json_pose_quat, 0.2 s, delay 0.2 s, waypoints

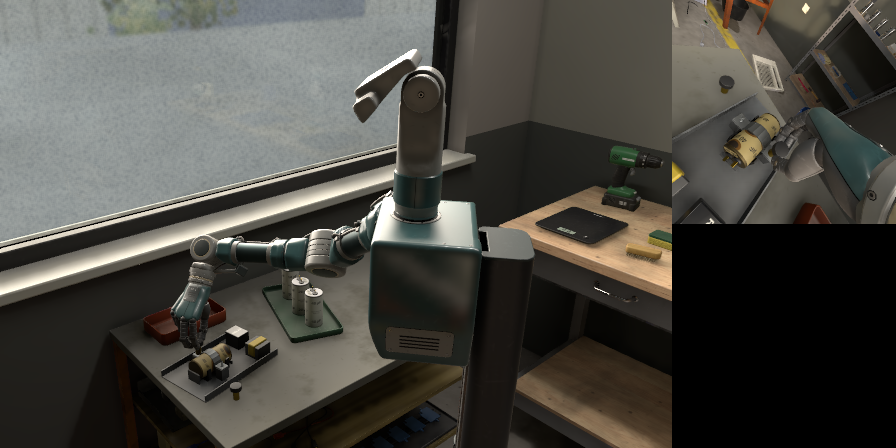R 574 -329 896, 0 -1 -100, 20 98 -1, 20, tips 17 29 124, 24 64 125, 6 64 125, -10 42 56, -22 42 51. Base. Camera 31 972 1800, 14 -91 -39, -99 -16 1
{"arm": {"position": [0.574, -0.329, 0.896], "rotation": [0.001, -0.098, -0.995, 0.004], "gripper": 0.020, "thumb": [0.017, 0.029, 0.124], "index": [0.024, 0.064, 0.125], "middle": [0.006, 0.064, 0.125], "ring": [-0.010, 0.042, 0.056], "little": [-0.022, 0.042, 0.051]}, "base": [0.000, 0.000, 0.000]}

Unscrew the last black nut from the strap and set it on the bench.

{"arm": {"position": [0.573, -0.329, 0.895], "rotation": [0.002, -0.078, -0.997, 0.005], "gripper": 0.005, "thumb": [0.016, 0.041, 0.121], "index": [0.023, 0.058, 0.124], "middle": [0.006, 0.058, 0.123], "little": [-0.021, 0.041, 0.051]}}
